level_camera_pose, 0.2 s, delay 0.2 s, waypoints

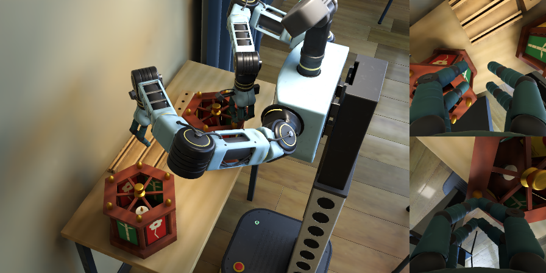R 141 1066 1091, 0 100 0, -35 0 93, 0, tips 19 -5 130, 19 6 131, -19 5 131, -19 -5 131. L -140 1040 976, 0 100 0, 78 0 62, 28, tips 18 22 131, 19 -22 131, -19 -22 131, -19 22 131. Base. Camera 1285, 2 73 68, 100 -2 0
R535766523500600500465500593000t500500500i500500500m500500500r500500500 L465760494500600500578500562028t500500500i500500500m500500500r500500500 B500500500

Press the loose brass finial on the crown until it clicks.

R535768523500600500465500594001t500501500i500496498m500494498r500506498 L465760494500600500578500562027
